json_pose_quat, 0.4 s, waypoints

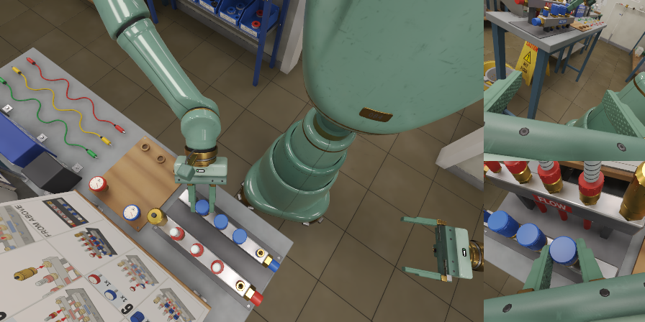R 383 -300 92, 66 17 -73, 25 -97 0, 32. L 326 215 54, 7 -97 -21, -99 -8 6, 110. Base. Camera 485 -210 673, -38 -5 -92, -26 96 6
{"right": {"position": [0.383, -0.300, 0.092], "rotation": [0.046, -0.923, -0.120, -0.363], "gripper": 0.032}, "left": {"position": [0.326, 0.215, 0.054], "rotation": [0.442, 0.586, -0.514, 0.444], "gripper": 0.110}, "base": [0.000, 0.000, 0.000]}

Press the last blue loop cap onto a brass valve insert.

{"right": {"position": [0.384, -0.300, 0.078], "gripper": 0.000}}
